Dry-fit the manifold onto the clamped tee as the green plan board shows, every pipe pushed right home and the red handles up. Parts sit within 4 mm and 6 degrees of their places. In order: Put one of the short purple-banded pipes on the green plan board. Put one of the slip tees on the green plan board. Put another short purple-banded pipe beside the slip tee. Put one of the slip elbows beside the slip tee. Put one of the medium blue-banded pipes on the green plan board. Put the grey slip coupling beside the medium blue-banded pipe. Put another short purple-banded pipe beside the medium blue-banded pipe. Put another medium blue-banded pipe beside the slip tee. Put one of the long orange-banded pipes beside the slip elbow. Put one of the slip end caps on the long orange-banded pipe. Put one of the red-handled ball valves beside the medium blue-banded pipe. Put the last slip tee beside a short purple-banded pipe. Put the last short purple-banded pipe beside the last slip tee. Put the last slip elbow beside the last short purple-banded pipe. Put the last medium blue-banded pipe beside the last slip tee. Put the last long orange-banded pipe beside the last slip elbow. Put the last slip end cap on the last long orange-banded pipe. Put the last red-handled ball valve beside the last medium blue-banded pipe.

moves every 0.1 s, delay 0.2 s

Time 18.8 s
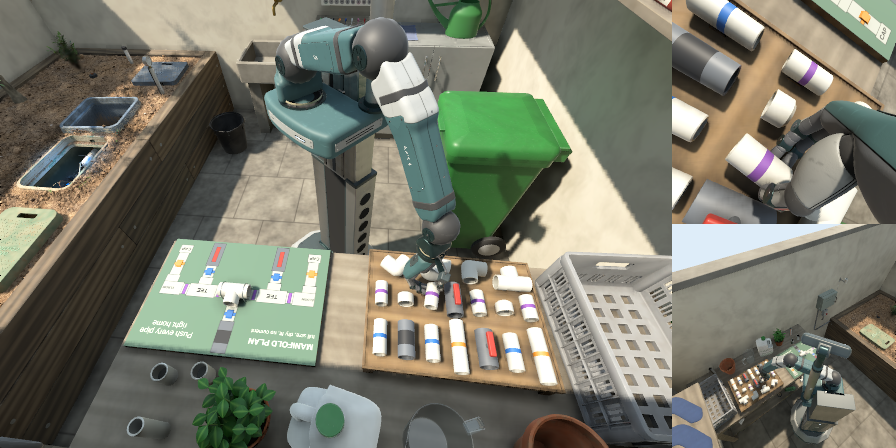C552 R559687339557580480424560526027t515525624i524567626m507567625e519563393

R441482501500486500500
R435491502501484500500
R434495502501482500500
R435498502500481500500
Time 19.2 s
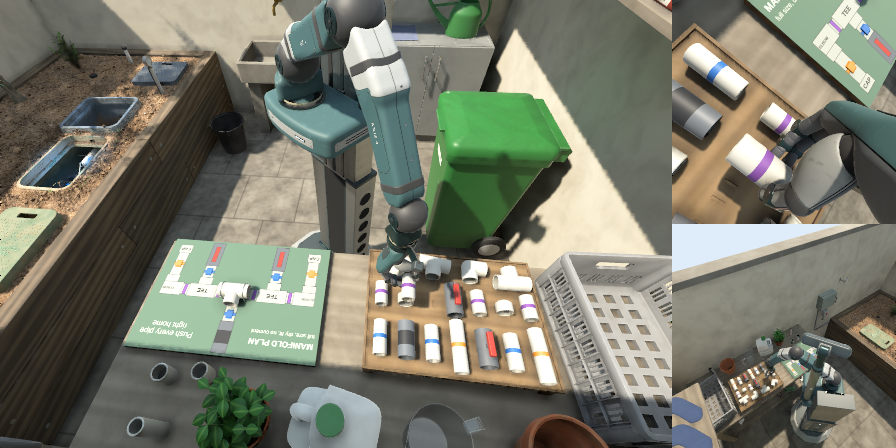C552 R538677340560580490421560513027t515525624i524567626m507567625e507549394

R435498502500479500500
R435498502500478500500
R434498502501477500500t503521494m499491497
R435498502500476500500
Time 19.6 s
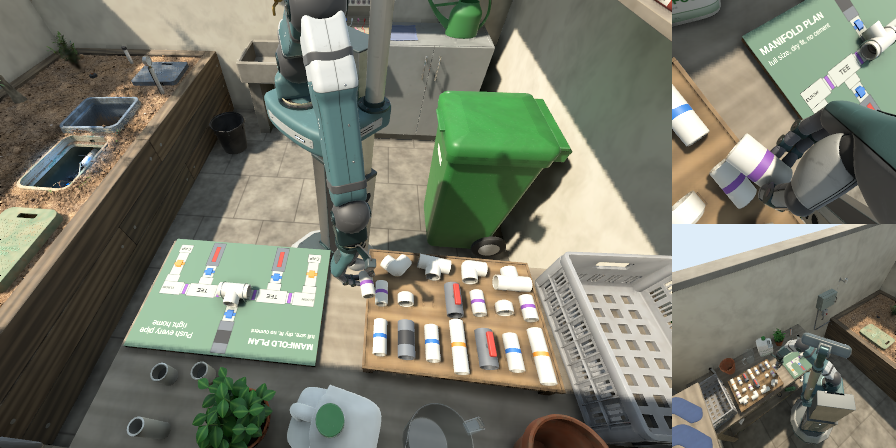C552 R511676341560580507421560490027t515525624i524567626m507567625e492544392

R436498502500476500500
R435498502500475500500
R435498502500475500500
R436498502500474500500
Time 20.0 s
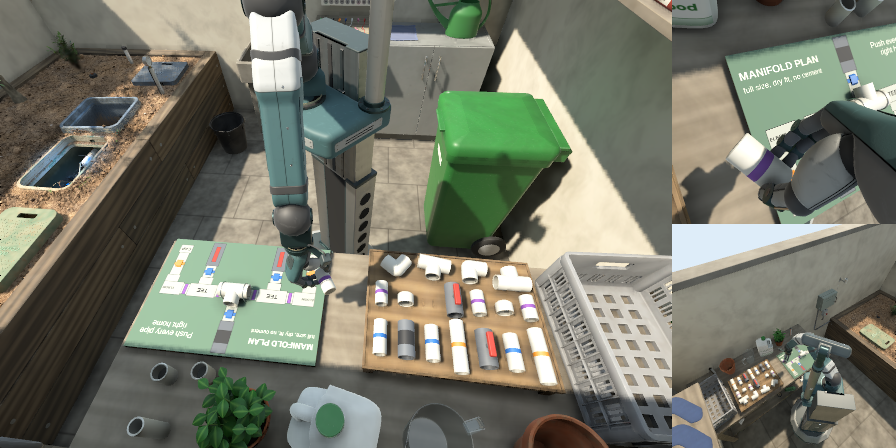C552 R483675342554580527428560465027t515525624i524567626m506567625e476542391

R437498502500474500500
R436498502500475500500
R436498502500476500500
R436498503500476500500
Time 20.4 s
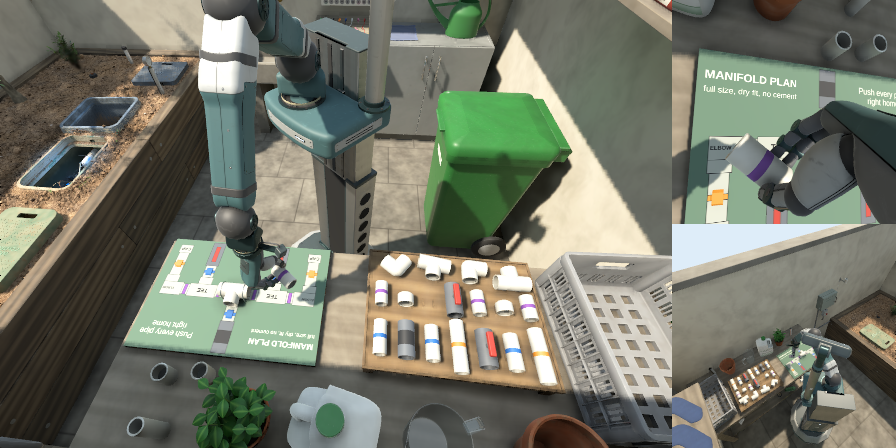C552 R456674344541580544446560441027t515525624i524567626m506567625e460543391

R437498503500477500500
R437498502500478500500
R437500503500479500500
R438507503500480500500
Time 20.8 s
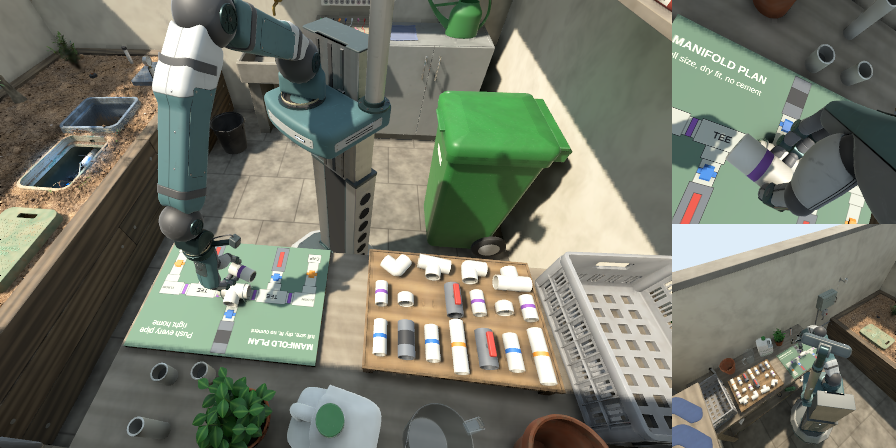C552 R428673345524580556468561427027t515525624i524567626m506567625e446547392

R442518503499482500500
R454534502499484500500
R468546502500486500500
R484548501500490500500
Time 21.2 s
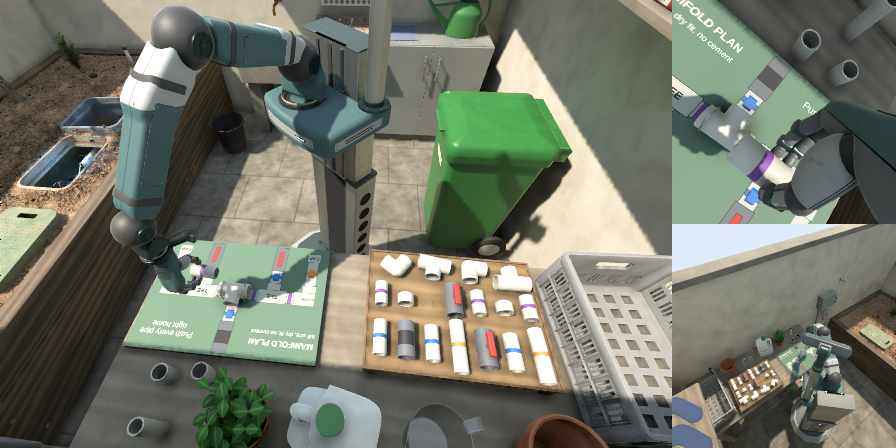C552 R403678346509580560489560421027t515525624i524567626m506567625e433556393

R495543500499495501500
R501532500499498501500
R502521500
R501511500
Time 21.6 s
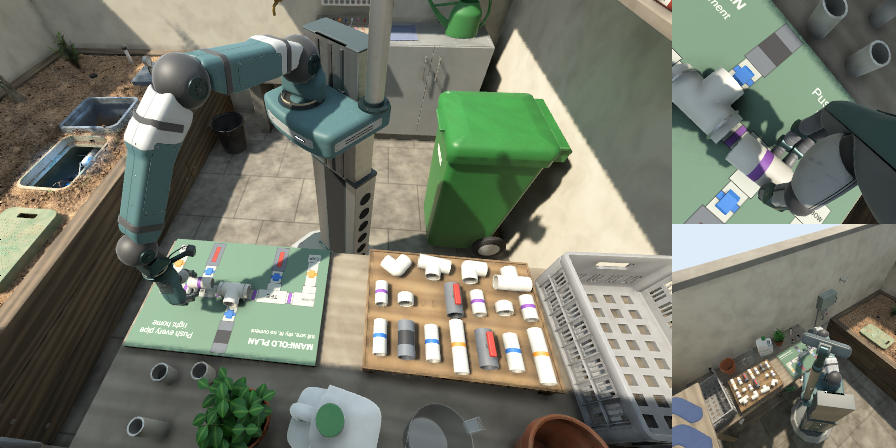C552 R396697347501580561499561420027t515525624i524567626m506567625e427573390

hold
hold
hold
R504501499500505500500
R507503499500510500500
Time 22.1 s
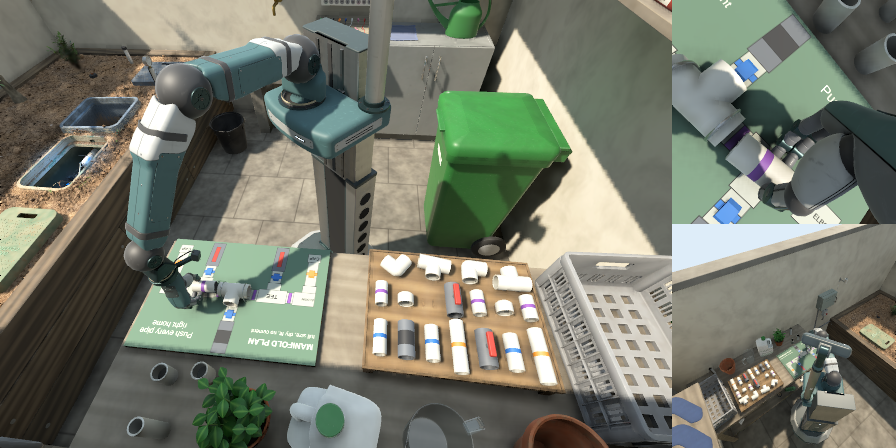C552 R396701347501580560499560420027t515525624i524567626m506567625e426577389

R507503499500508500500
R506502500
R504500500500501500500
R503499500
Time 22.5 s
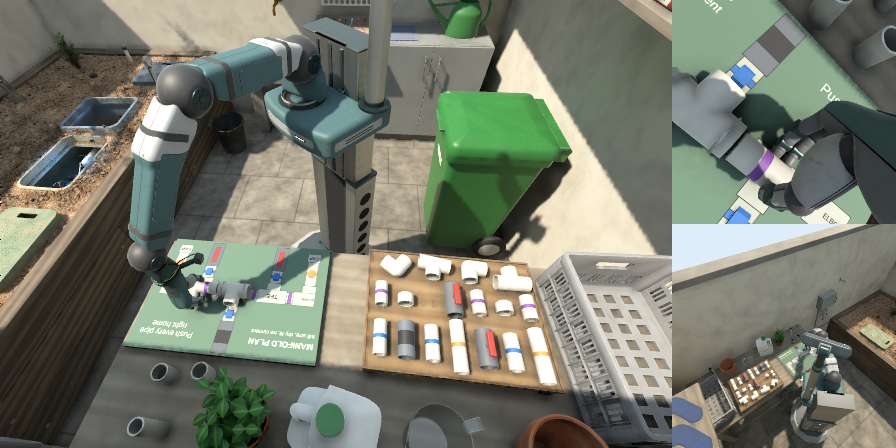C552 R399702346507580560491560421027t515525624i524567626m506567625e427578388

R502499499
R502499499
R501500499
R501502499
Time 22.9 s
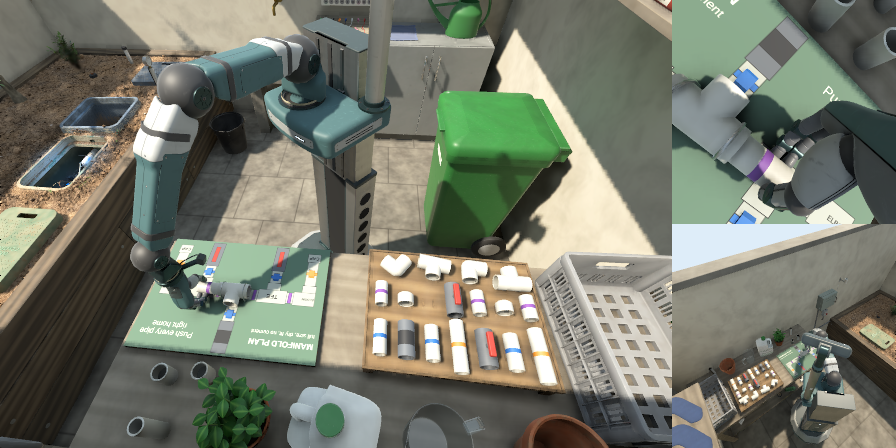C552 R400702346507580560491560421027t515525624i524567626m506567625e428577388

R501502500
R501501501
R501500502
R501500502
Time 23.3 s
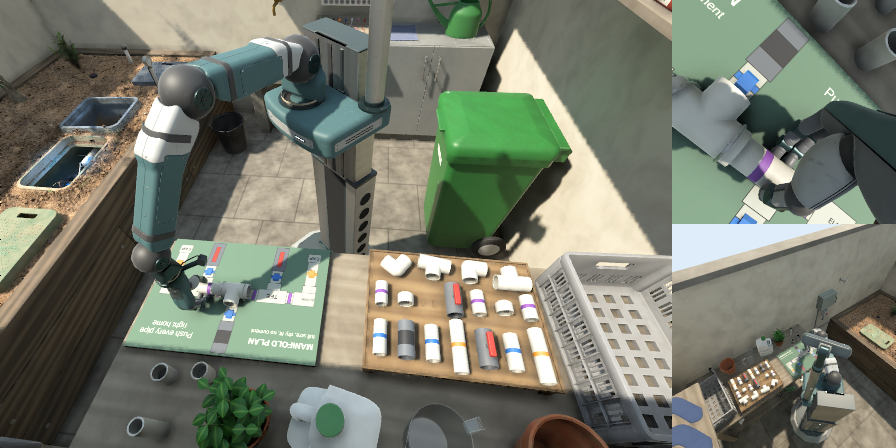C552 R401702346507580560491560421027t515525624i524567626m506567625e428578388

R501499501
R501498500
R502498499
R502500499
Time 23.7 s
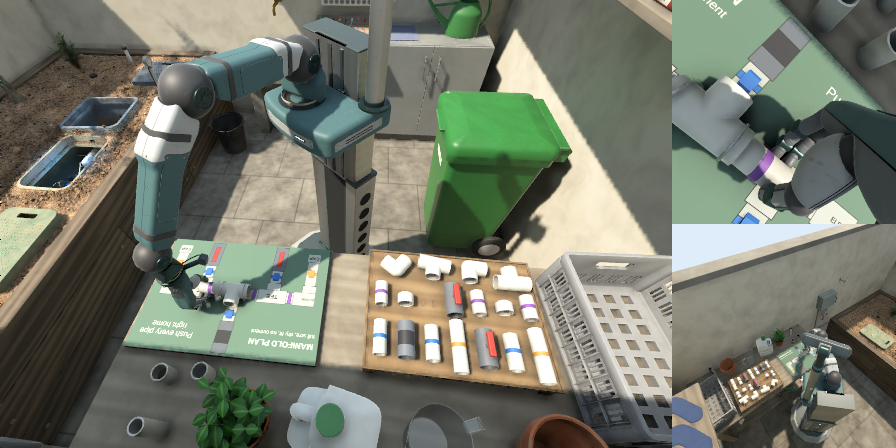C552 R401702346507580560491560421027t515525624i524567626m506567625e428577388

hold
hold
hold
R503500500
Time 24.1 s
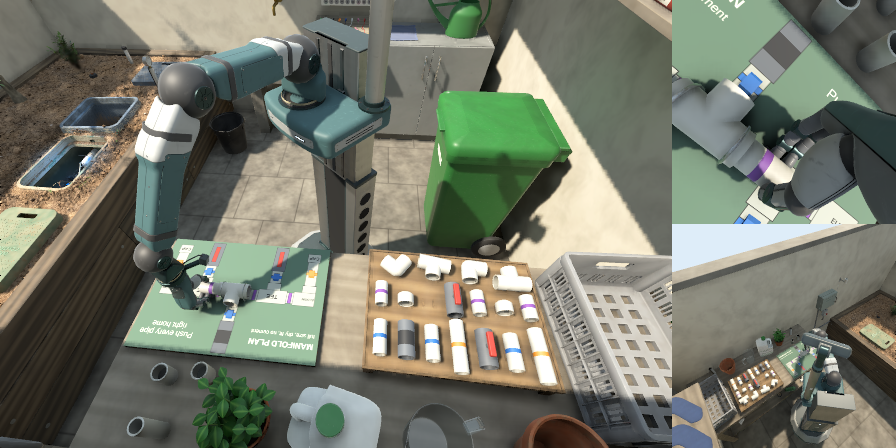C552 R402702346507580560491560421027t515525624i524567626m506567625e428577388

R506501499
R508501499
R508501499
R506500499
R504500500
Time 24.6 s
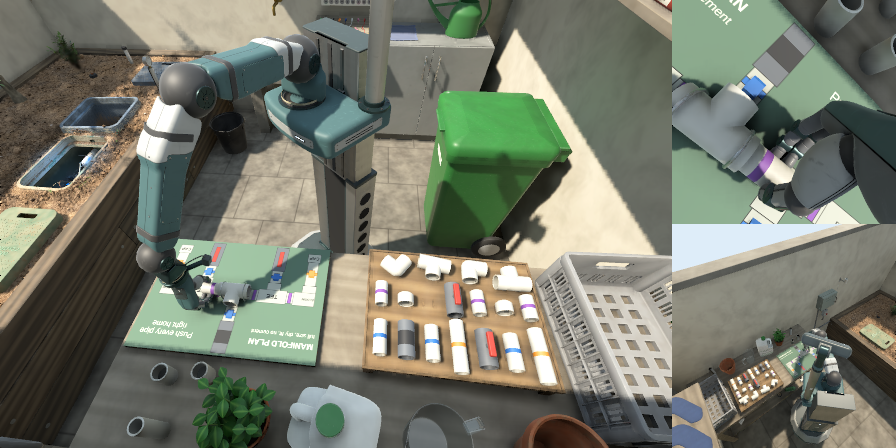C552 R404703346507580560491560421027t515525624i524567626m506567625e429576387

R503500500
Rt505521494
hold
hold
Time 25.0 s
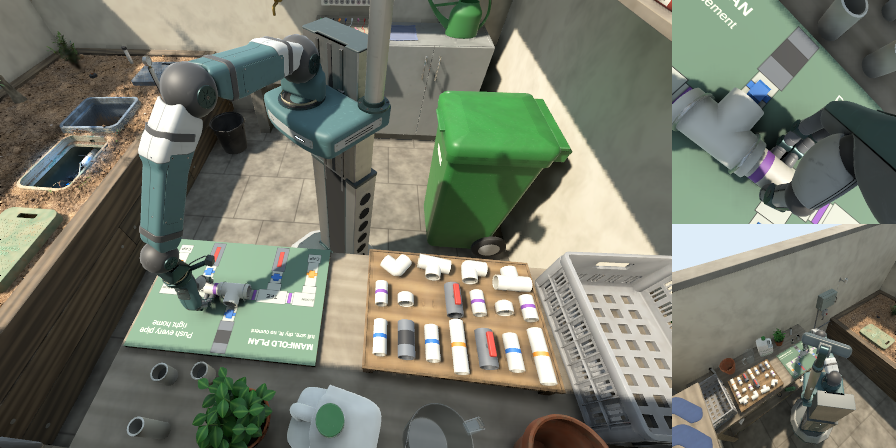C552 R405703346507580560491560421027t514525624i524567626m506567625e430576387

R501500500t503511498i499494499m500495499
Rt499500500i500499500m500499500
R501499500t500498500i500502500m500502500
R500498500t500496500i500504500m500504500
R500497500t501494499i500508499m500507499
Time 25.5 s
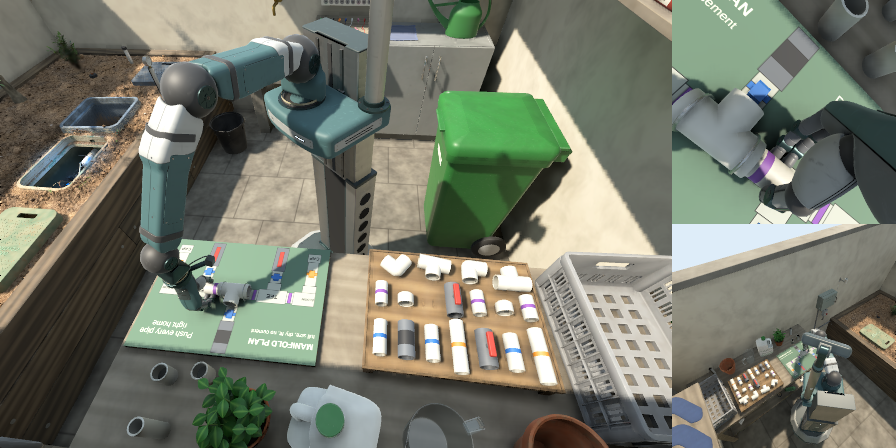C552 R405703346507580560491560421029t513524625i524568626m506568626e430576387

R500496499t501496500m500505500
R499494497t501498500i500504500
R499491495t501500500i500501500
R497487494i500499500
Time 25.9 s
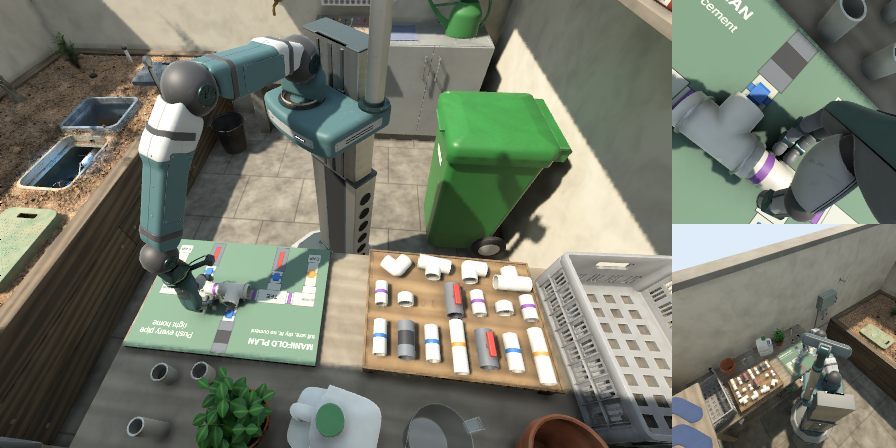C552 R406701345507580560491560421041t514519624i524575625m506574625e430575387

R495484494
R492483497
R490483499
R492489500
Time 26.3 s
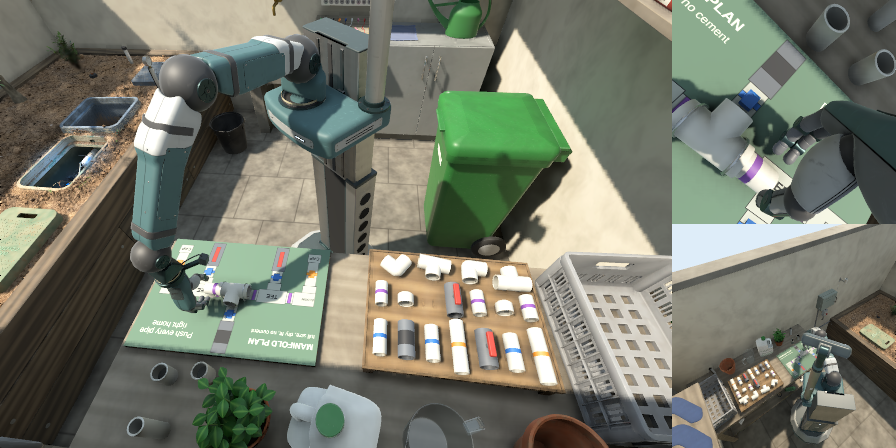C552 R404696343507580560491560421040t515519624i524575625m506575626e431573387

hold
R500500500
hold
R502498500t501497500i500503500m500503500
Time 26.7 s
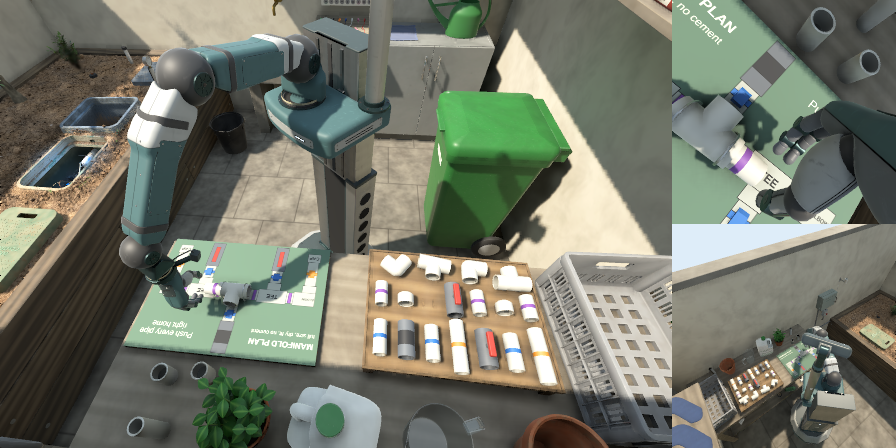C552 R401692343507580560491560421040t515519624i524575625m506575626e430571388

R507493501500498500500
R516487502500496500500
R533485503500491500500t500499500
R549487505500485500500
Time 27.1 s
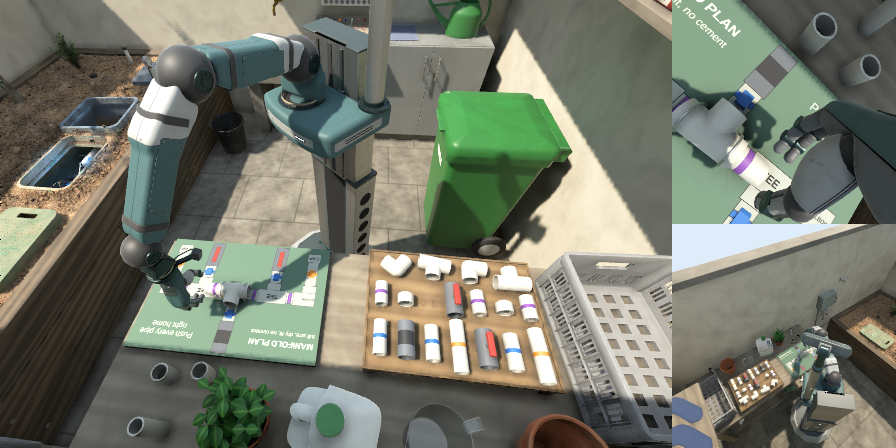C552 R403690343506580560492560421045t515517624i524577625m506577626e431569388

R562490506500478500500
R568493507500473500500
R570494508500469500500
R570494508501466500500
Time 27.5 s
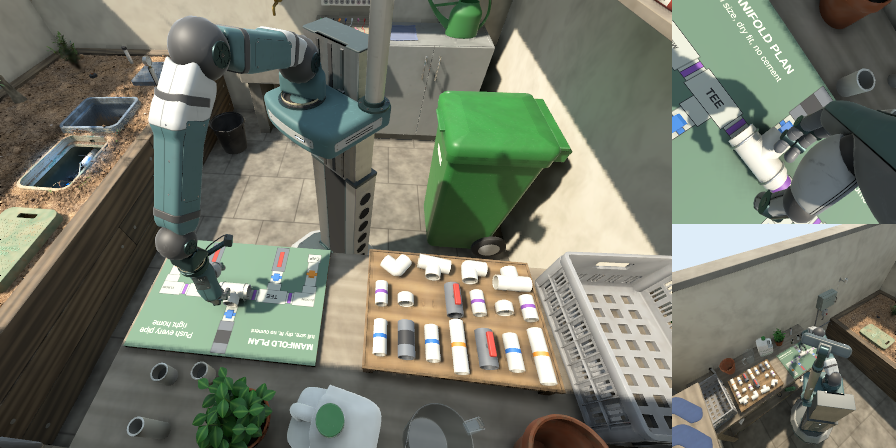C552 R424685345491580559512560421046t515516624i524577625m506577626e441559388

R571494509501464500500
R571495509501462500500
R570495510500460500500
R570495510500459500500
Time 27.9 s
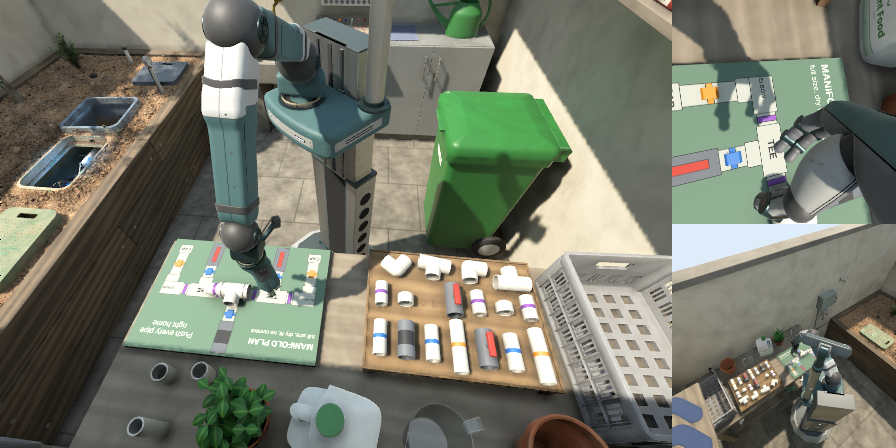C552 R452683348464580548548560436046t515516624i524577625m506577626e459550387

R570495510500458500500
R570495510500457500500
R569495510500457500500
R568495511501457500500
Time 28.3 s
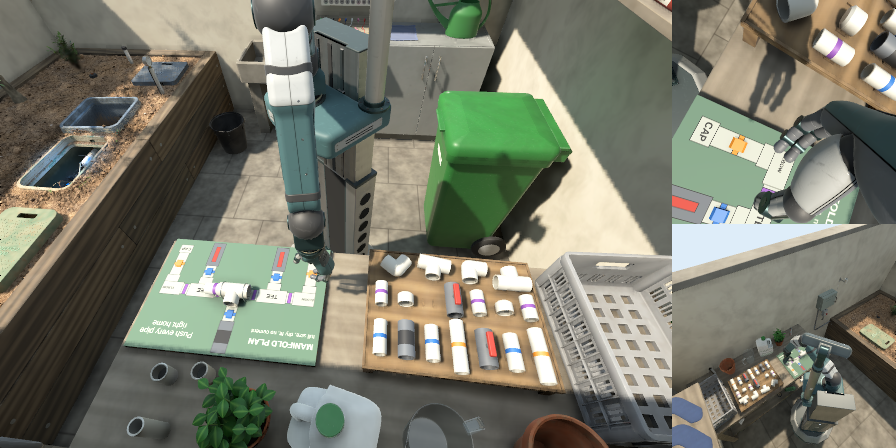C552 R481681351443580519576560475046t515516624i524577625m506578626e479545389

R567495511501458500500
R567494510500458500500
R567494510500459500500
R565495509500461500500
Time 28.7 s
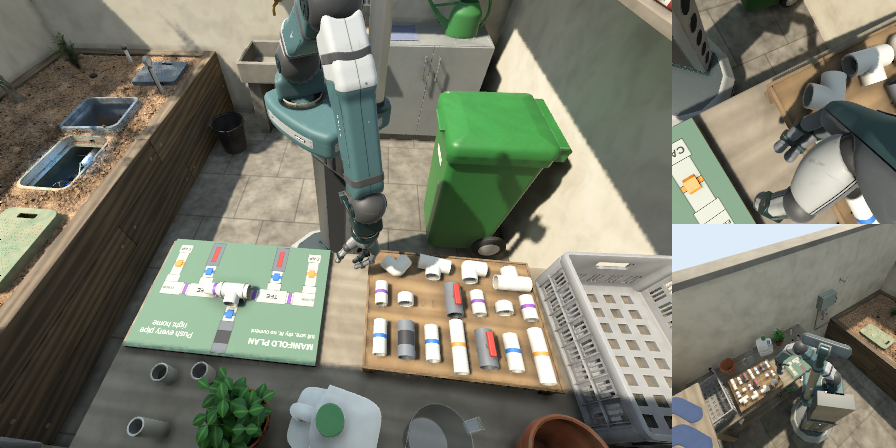C552 R509679355442580483576560524046t515516624i524577625m506578626e498544394

R564495509500464500500
R565495509500466500500
R564495508500469500500
R561495507499473499500
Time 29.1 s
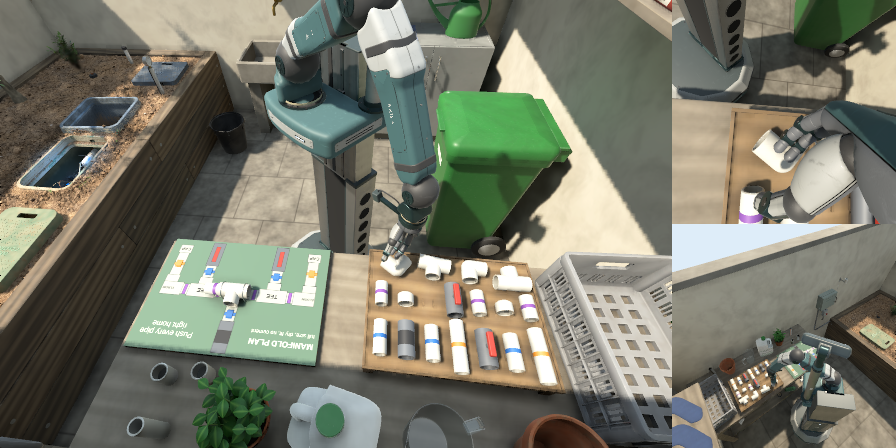C552 R537676358460580455552560560046t515516624i524577625m506578626e513545402

R553496506499479499500
R543496505500484500500
R532497504500489500500
R522498502500493500500
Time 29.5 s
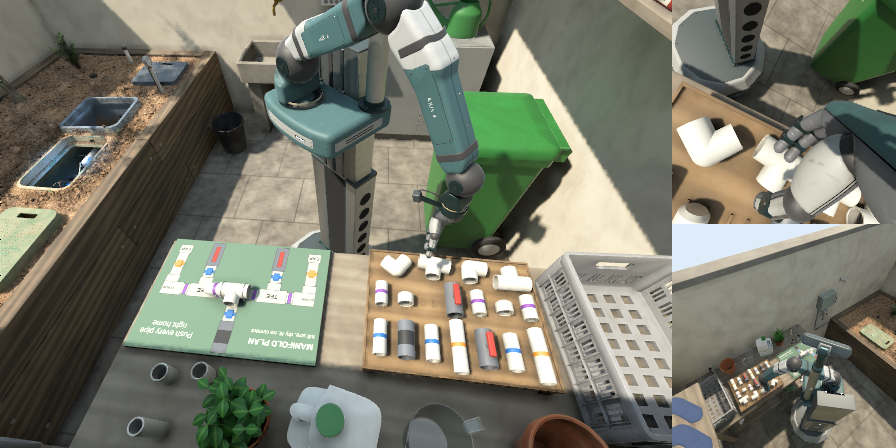C552 R562674360479580444528560575046t515516624i524577625m506578626e524549408

R511499501
hold
hold
R499500500
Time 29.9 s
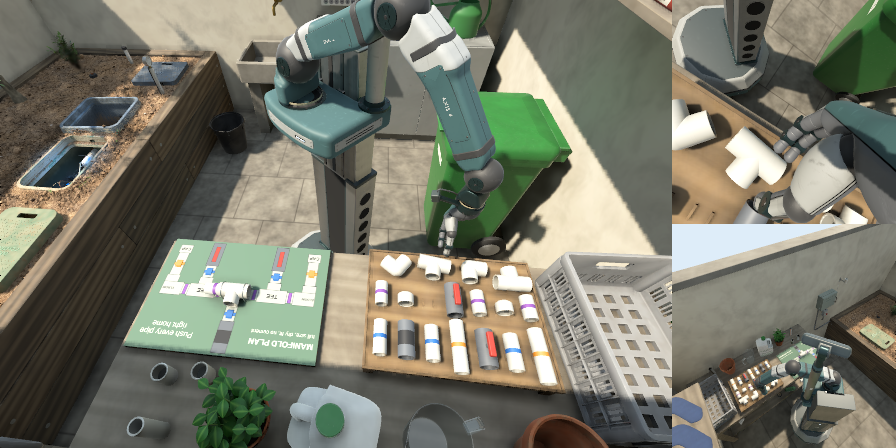C552 R570674361484580442521560577046t515516624i524577625m506578626e529552409

R498502501
R494511502
R491521503
R492523502
R496520501
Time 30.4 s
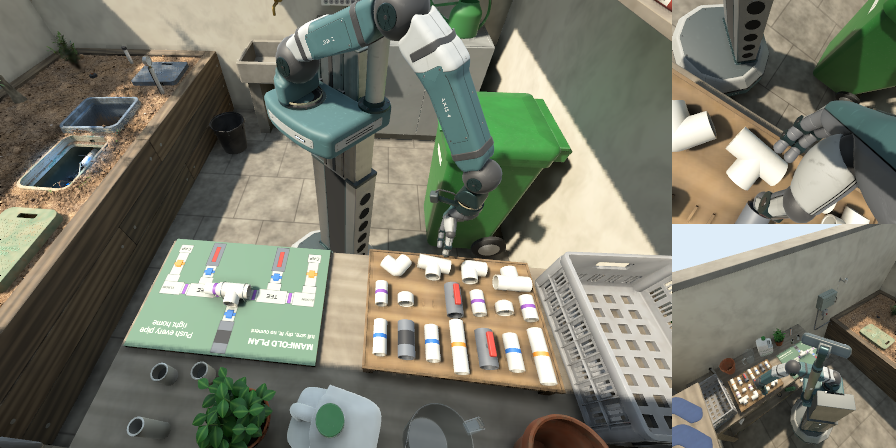C552 R569676362484580442521560577046t515516624i524577625m506578626e529553409

R499514500
R500509500
R499504498
R499502496
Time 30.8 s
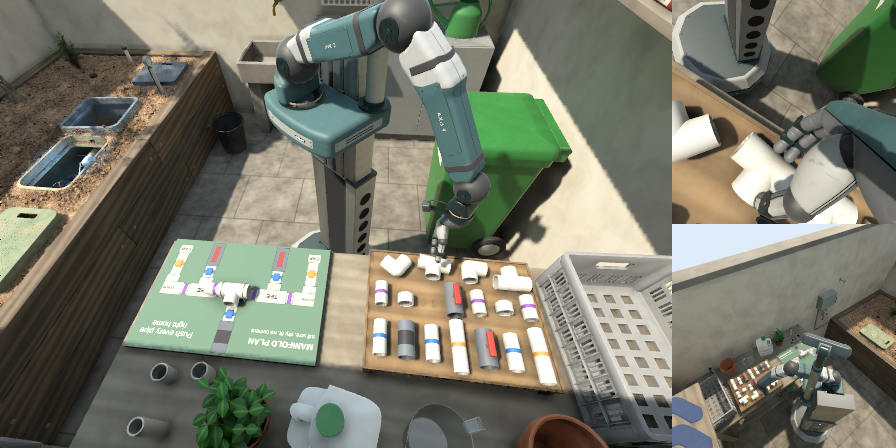C552 R567684362484580442521560577046t515516624i524577625m506578626e530557407

R498501494
R497500492
R497500491
R498500492
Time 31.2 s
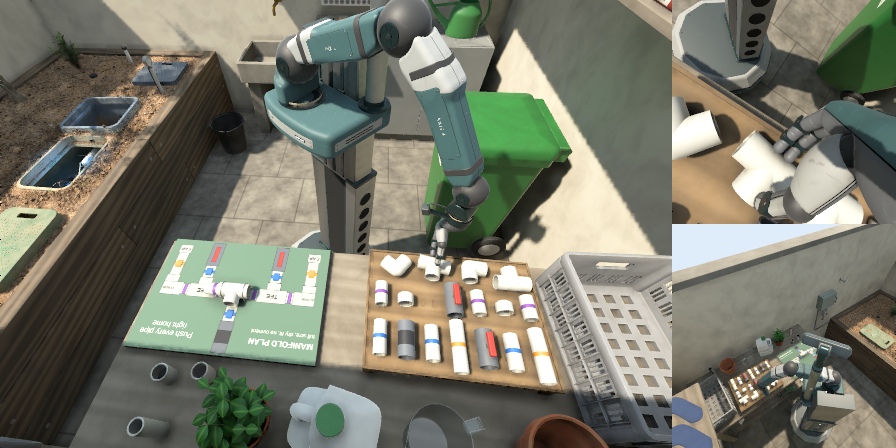C552 R567685361484580442521560577046t515516624i524577625m506578626e530559406

R498500493
R498499492
R497499492
R497500493
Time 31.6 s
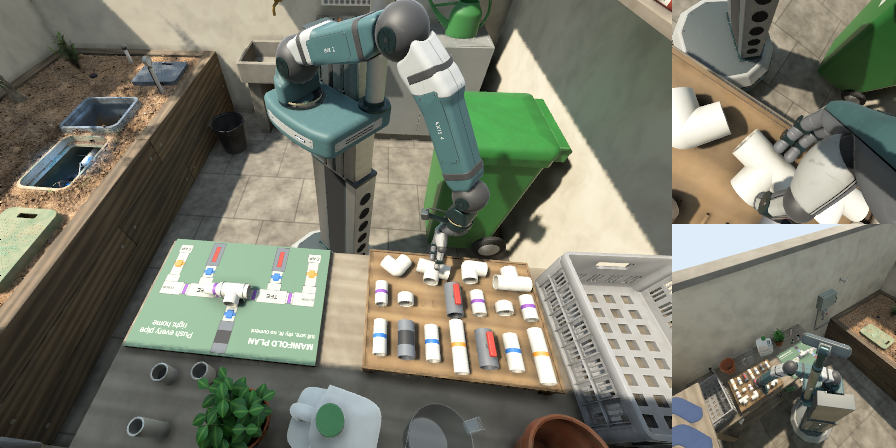C552 R566685357484580442521560577046t515516624i524577625m506578626e530560404

R499500497
R501498502
R501494504
R501488503
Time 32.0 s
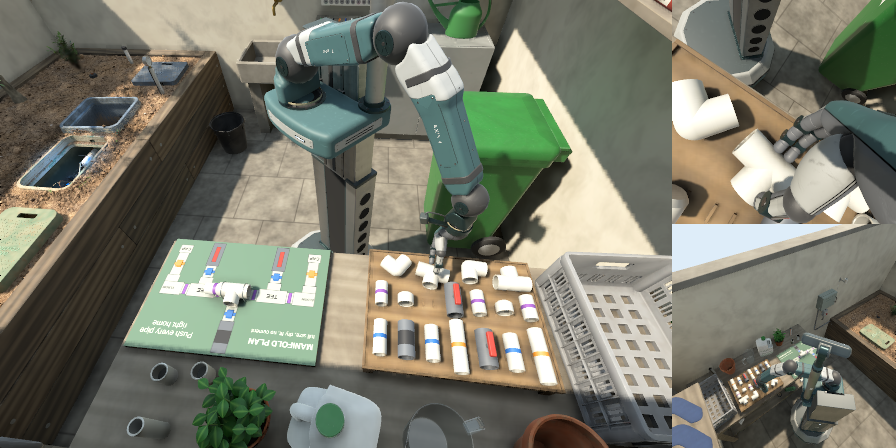C552 R565685354484580442521560577046t515516624i524577625m506578626e529560403

R504478500
R508473497
R507480497
hold
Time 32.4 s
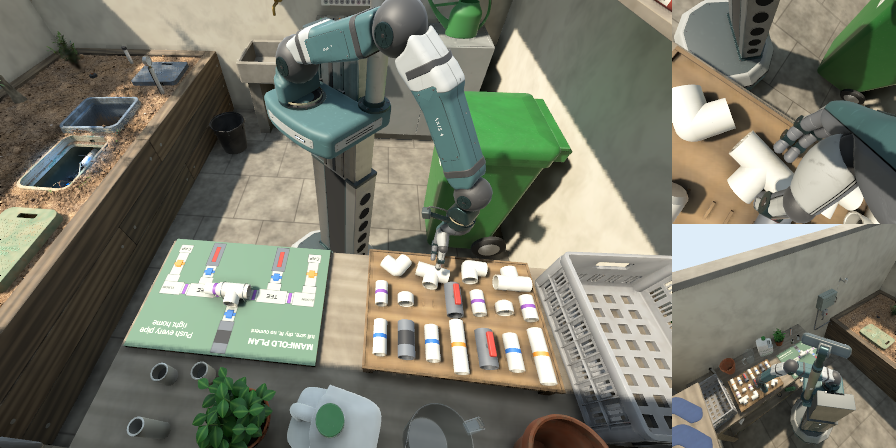C552 R566680355484580442521560577046t515516624i524577625m506578626e528557405

R500499500
hold
R498502501
R491514505500503500500
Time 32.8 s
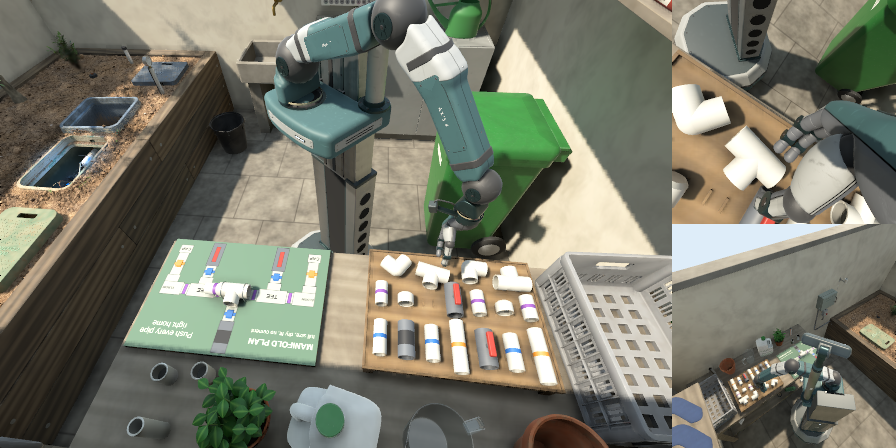C552 R568675355484580442521560577046t515516624i524577625m506578626e528555406

R483527508500507500500
R483531508500507500500
R488527506500505500500
R494520502
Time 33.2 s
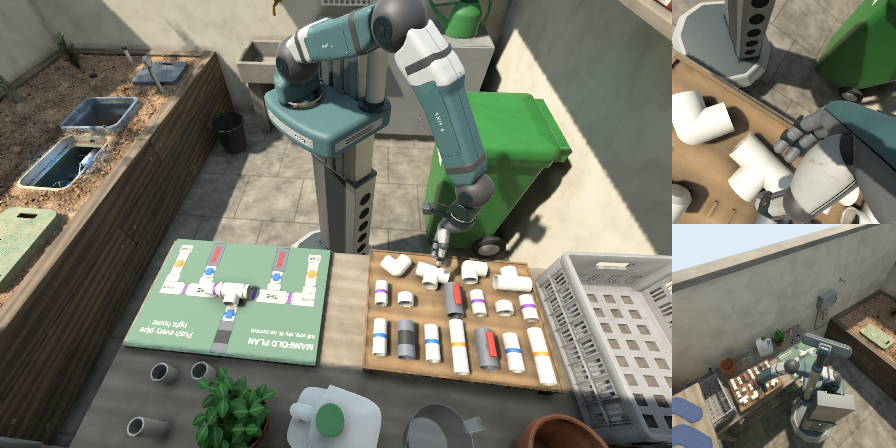C552 R564681356481580443525560576046t515516624i524577625m506578626e528556405

R496515500
R498510497
R499508497
R500505498
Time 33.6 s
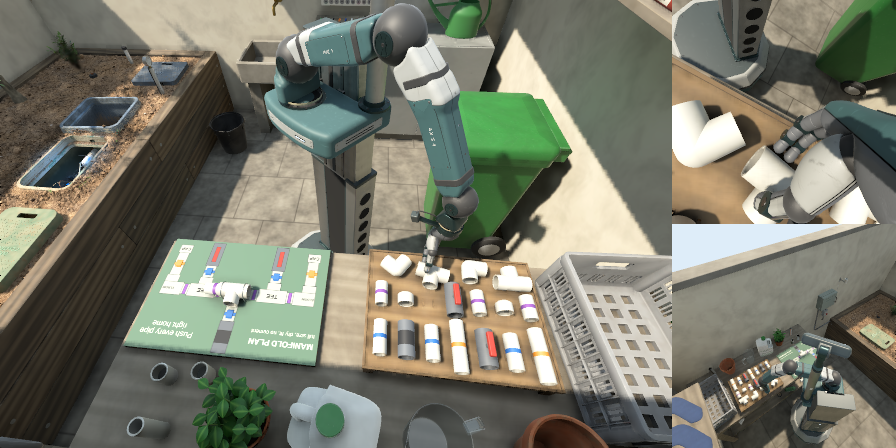C552 R561690358478580444528560575046t515516624i524577625m506578626e529561403

R499503500
hold
hold
R500501500
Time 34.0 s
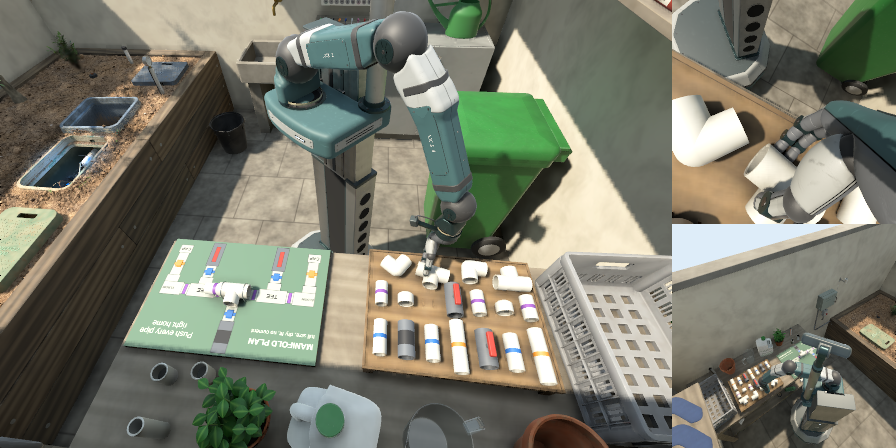C552 R560693357479580444528560575046t515516624i524577625m506578626e529563402

hold
Rt500505500i500495500m500495500
hold
Rt500505500i500495500m500495500
Rt500504500i500495500m500495500
Rt500501500i500499500m500499500
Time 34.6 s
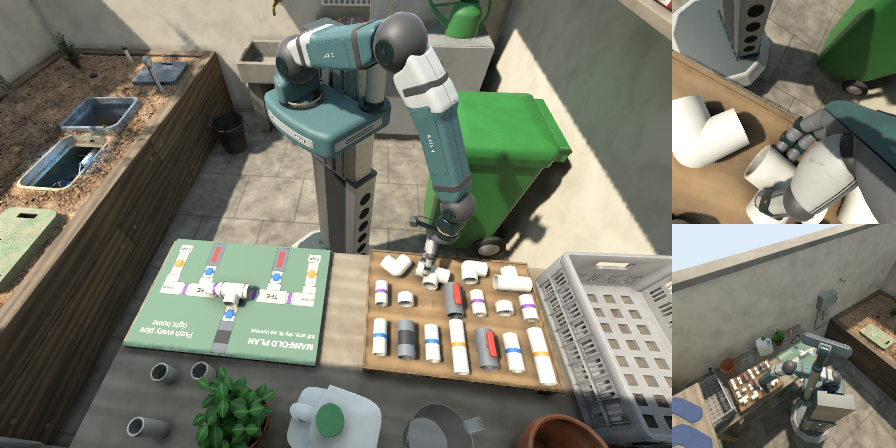C552 R560693357478580444528560575039t515519624i524574625m506574625e529564402

Rt500506499i500498500m500497499
Rt501512498i499496499m500495498
Rt501513498i499494499m500494498
Rt501514498i499493499m500493498
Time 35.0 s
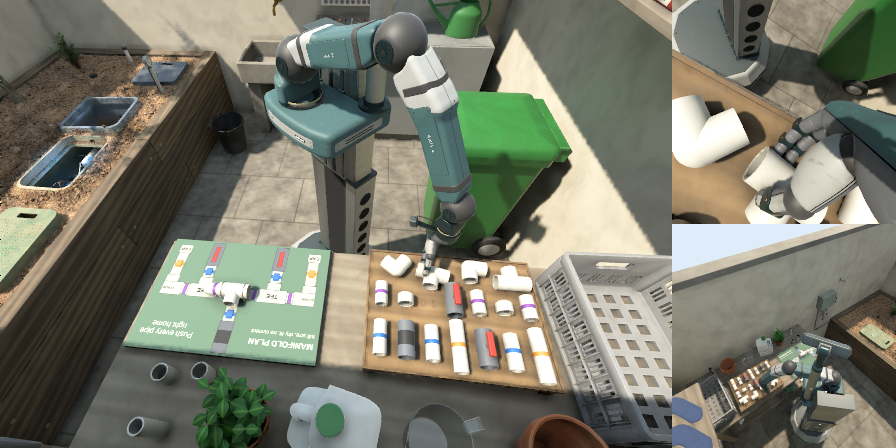C552 R560693357479580444528560575037t515520624i524572626m506572626e529564402

Ri499492499
Rm500492498
hold
hold
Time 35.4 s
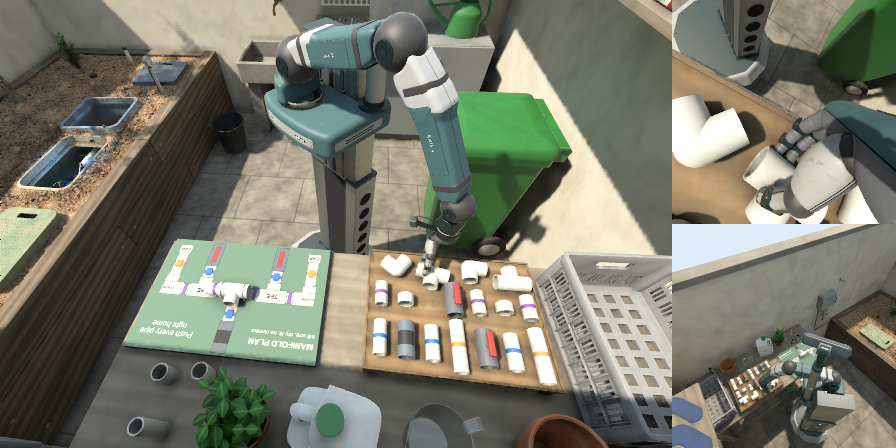C552 R560693357479580444528560575035t516522625i524572626m506572625e529564402

R499489500
R496477500
R483468499500505500500
R468466499500511500500
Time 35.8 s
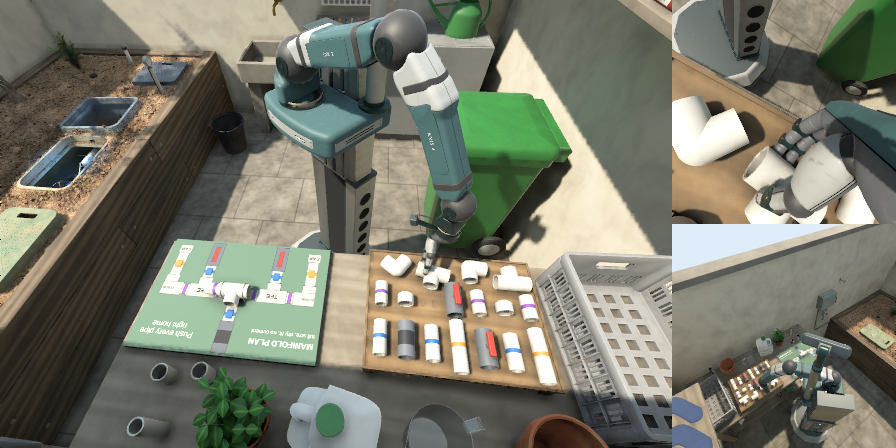C552 R560690357479580444528560575035t515521625i523571626m507571626e529562402

R452473497500517500500
R441484496500521500500
R436492495500525500500
R435496496500527500500
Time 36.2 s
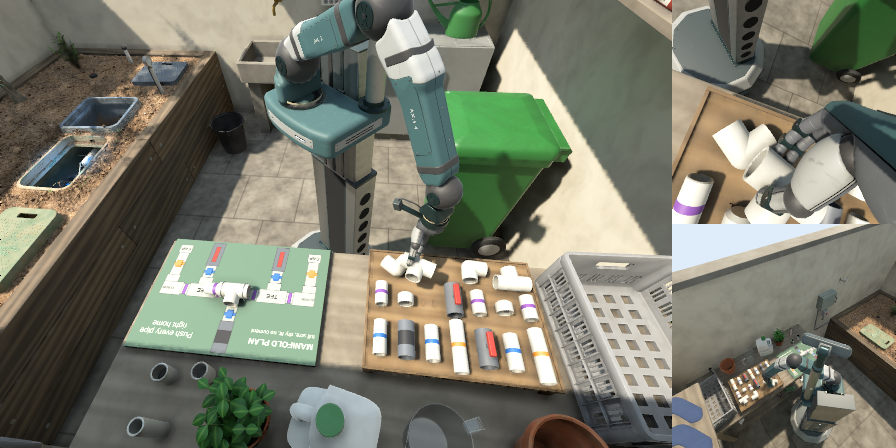C552 R545678356469580448541560569035t515521625i523571626m507571626e520550403

R434498495500530500500
R434499495500532500500
R435498494500534500500
R435498494501535500500
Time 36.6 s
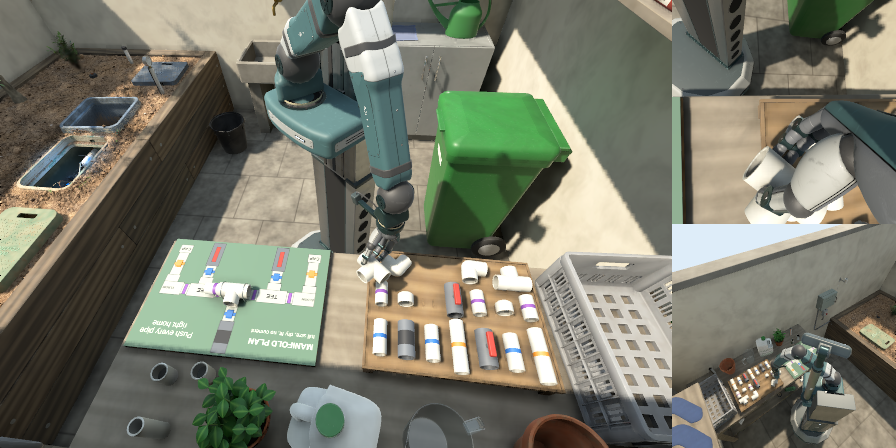C552 R517677354451580465565560546035t515521625i523571626m507571626e506543399

R434498494500536500500
R433498494500537500500
R433498493500538500500
R432498493500538500500
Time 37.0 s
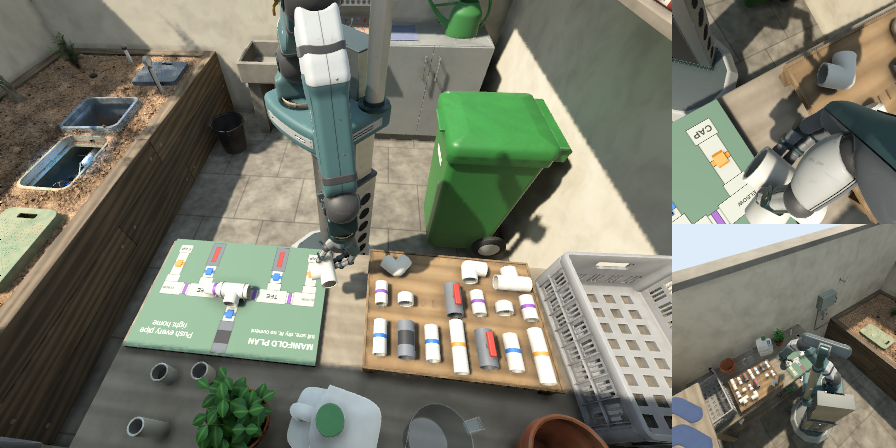C552 R489676353440580493579560509035t515521625i523571626m507571626e490541394

R432498493500538500500
R432498494500538500500
R431498493500537500500
R431498494500536500500
